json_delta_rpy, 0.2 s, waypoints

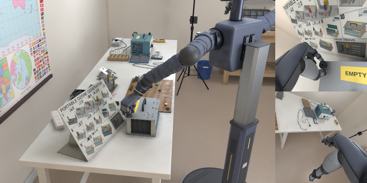R 361 -411 545, 0 0 -100, 100 0 0, 96, tips 15 -12 123, 21 106 124, 4 106 125, -13 107 122, -28 104 102. L 201 661 131, 0 0 -100, -28 -96 0, 10, tips 15 -28 124, 16 -63 125, 7 -44 69, -10 -40 61, -21 -41 55. Base. Camera -927 1446 909, 72 -55 -42, -60 -80 0

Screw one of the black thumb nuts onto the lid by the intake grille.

{"right": {"position": {"x": 0.0, "y": 0.5, "z": 0.2}}, "left": {"position": {"x": -0.4, "y": 0.8, "z": -0.3}, "rotation": {"roll": 0.0, "pitch": 0.0, "yaw": -26.4}, "grip": 0.00, "thumb": {"thumb_x": 1.8, "thumb_y": -14.9, "thumb_z": -4.0}, "index": {"index_x": 1.7, "index_y": 12.1, "index_z": -3.8}, "middle": {"middle_x": 0.0, "middle_y": 0.0, "middle_z": -2.2}, "ring": {"ring_x": 0.0, "ring_y": 0.0, "ring_z": -2.3}, "little": {"little_x": 0.3, "little_y": -0.1, "little_z": -1.3}}}
